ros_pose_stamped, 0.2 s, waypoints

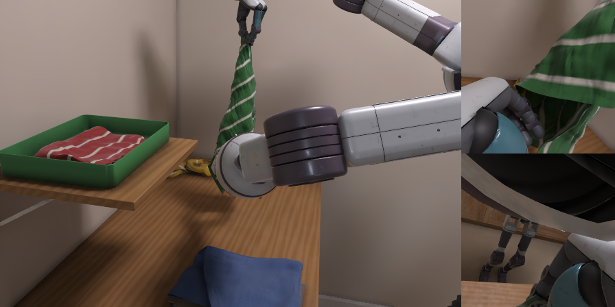R 703 -278 592, 4 -3 -100, -88 47 -5, 0, tips 19 47 154, 30 61 154, 6 61 154. L 690 -211 182, -34 -80 -50, -92 38 1, 40, tips 21 -28 153, 30 -88 154, 6 -88 155. Base. Camera 468 974 669, 20 -92 -33, -97 -23 4
right_pose: {position: {x: 0.7025, y: -0.2780, z: 0.5923}, orientation: {x: -0.513, y: 0.858, z: -0.022, w: 0.011}}
right_gripper: {position: 0.0000}
right_thumb: {thumb_x: 0.0193, thumb_y: 0.0465, thumb_z: 0.1536}
right_index: {index_x: 0.0298, index_y: 0.0613, index_z: 0.1545}
right_middle: {middle_x: 0.0062, middle_y: 0.0605, middle_z: 0.1543}
left_pose: {position: {x: 0.6903, y: -0.2114, z: 0.1821}, orientation: {x: 0.482, y: -0.718, z: 0.276, w: 0.420}}
left_gripper: {position: 0.0399}
left_thumb: {thumb_x: 0.0212, thumb_y: -0.0279, thumb_z: 0.1530}
left_index: {index_x: 0.0301, index_y: -0.0883, index_z: 0.1545}
left_middle: {middle_x: 0.0057, middle_y: -0.0881, middle_z: 0.1547}
base: {forward: 0.0000, left: 0.0000, turn_left: 0.000}

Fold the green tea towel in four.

right_pose: {position: {x: 0.7023, y: -0.2781, z: 0.5920}, orientation: {x: -0.511, y: 0.859, z: -0.023, w: 0.011}}
right_thumb: {thumb_x: 0.0233, thumb_y: 0.0627, thumb_z: 0.1478}
right_index: {index_x: 0.0294, index_y: 0.0502, index_z: 0.1504}
right_middle: {middle_x: 0.0065, middle_y: 0.0558, middle_z: 0.1519}
left_pose: {position: {x: 0.6869, y: -0.2202, z: 0.1770}, orientation: {x: 0.483, y: -0.718, z: 0.276, w: 0.419}}
left_gripper: {position: 0.0398}
left_thumb: {thumb_x: 0.0214, thumb_y: -0.0282, thumb_z: 0.1531}
left_index: {index_x: 0.0301, index_y: -0.0876, index_z: 0.1544}
left_middle: {middle_x: 0.0057, middle_y: -0.0882, middle_z: 0.1546}
base: {forward: 0.0000, left: -0.0008, turn_left: 0.000}
